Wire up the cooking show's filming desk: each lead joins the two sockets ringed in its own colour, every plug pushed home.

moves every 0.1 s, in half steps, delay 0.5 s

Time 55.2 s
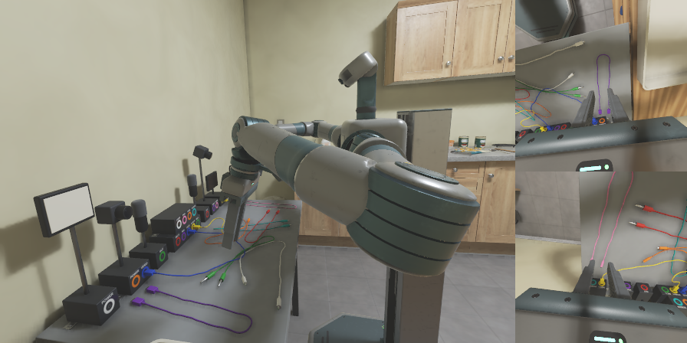C512 R504584603472596508474500403031e603524635 L479576388474596508473501404031e539531312

R558488493
hold
hold
hold
hold
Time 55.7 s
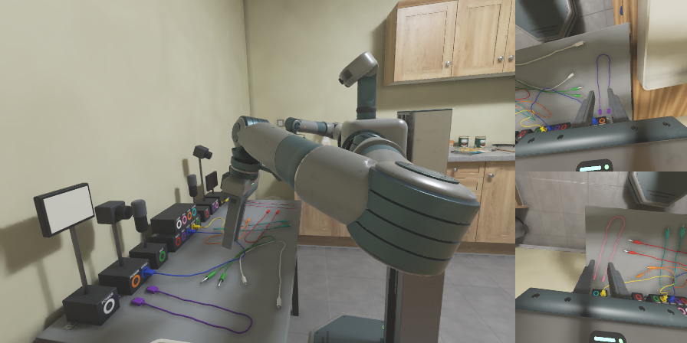C512 R535577600472596508473500404031e628530634 L479576388474596508473500404031e539531312

hold
hold
hold
R501500498 L502498501
hold
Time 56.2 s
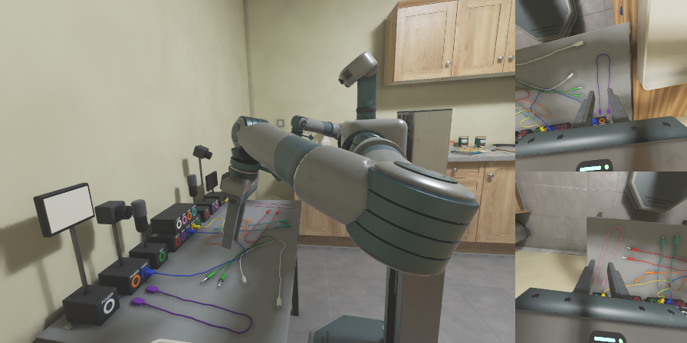C512 R540576600474596507473500404031e630531633 L479576388474596508473500404031e539531312

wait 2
B500499501
B504492505
B511478513
B519464522
B523455527
R498506511498502500500 B525452528
B522456526
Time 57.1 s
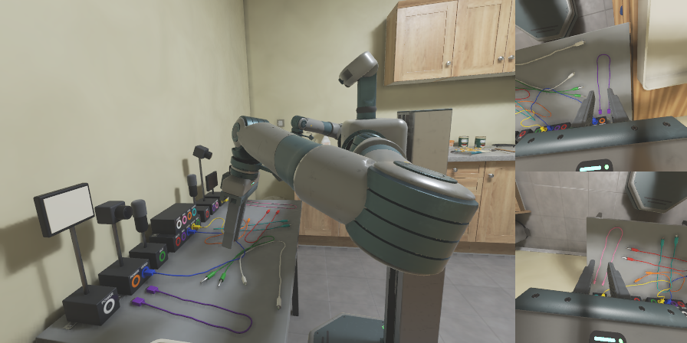C512 R539576599474596507473500404031e629531634 L479576388474596508473500404031e539531313

R503494493 B517468520
B508484511
L504502487
hold
hold
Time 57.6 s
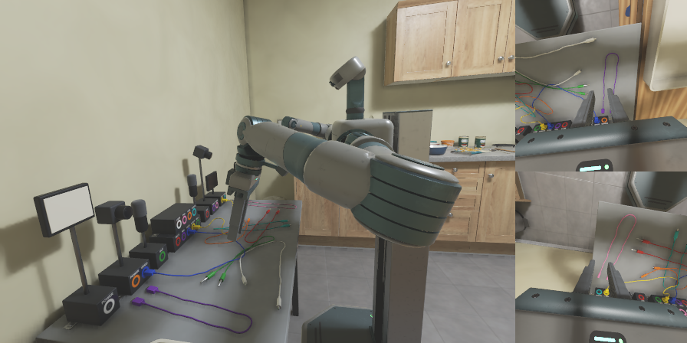C512 R526577614473596505480500402031e614531654 L481576399473596506480500402031e546531327

hold
hold
hold
hold
hold
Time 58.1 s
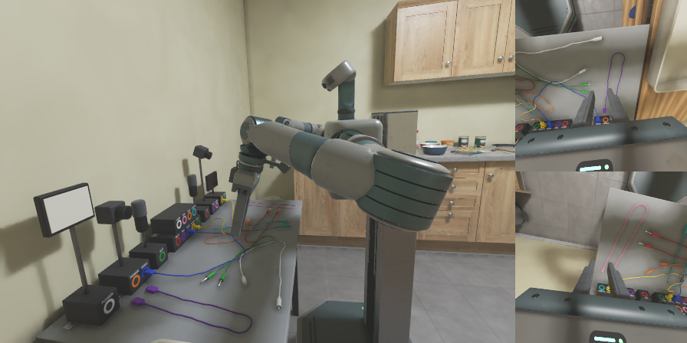C512 R519576619473596505483500401031e604531664 L482576403473596505484501401031e551532334

hold
hold
hold
E502504
E513522
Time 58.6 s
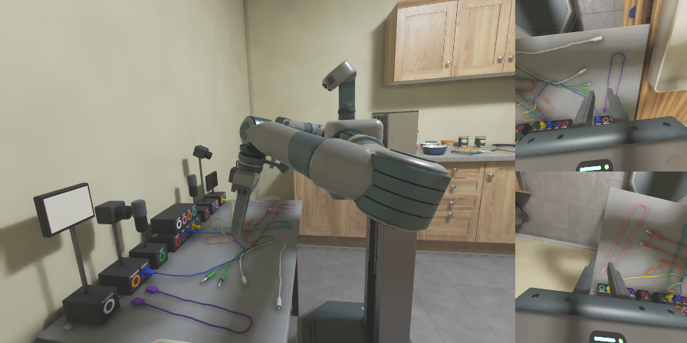C512 R518577620473596504483500401031e605531664 L482576404473596505484500401031e550531334

E528548
E539568
E539568
E527548
hold
hold
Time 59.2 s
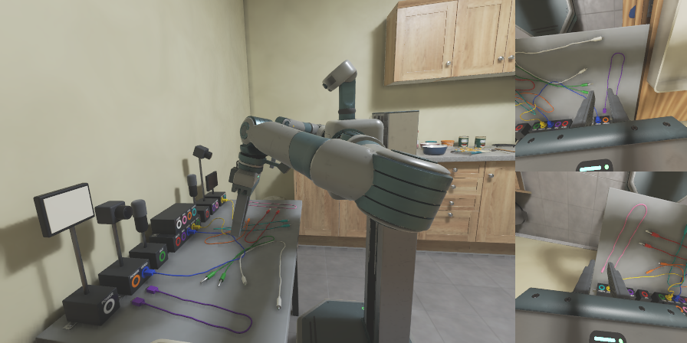C512 R518576620473596504483500401031e605531664 L482576403473596505484500401031e550531334

hold
hold
hold
hold
L493510522500486500500
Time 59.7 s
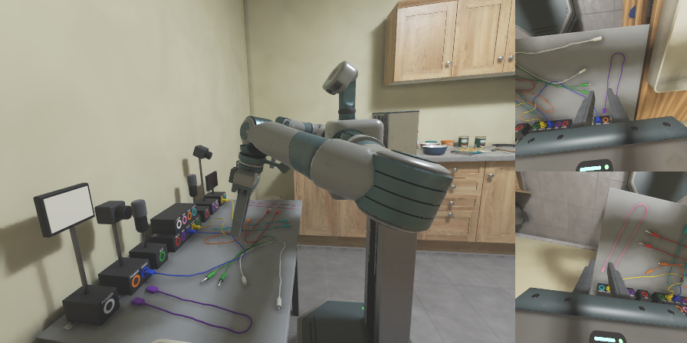C512 R518576620473596504483500401031e605531664 L482576403473596505484500401031e550531334

L482524545500468500500
L472536569500444500500
L467542581500424500500
L465542585500408500500
L467542585500398502500e329462590
L467542583500394502500e332468604
L467544579500392502500e344478613
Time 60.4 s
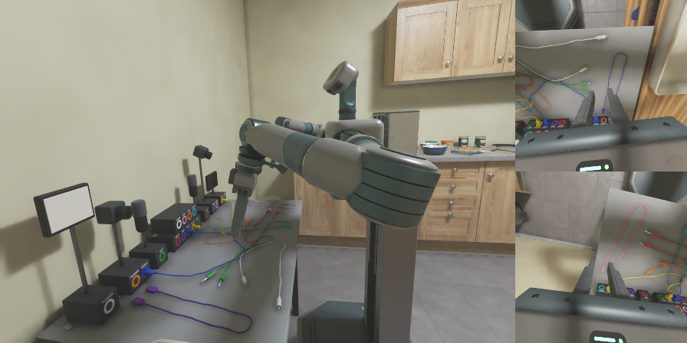C512 R518576620473596505483500401031e605531664 L480579408473596501497500400031e542529336

L467550575500392502500e360492613
L470560571500392500500e376506614
L472574559500394502500e398524601
L474586545500400502500e423534579
L481590523500424502500e452544550
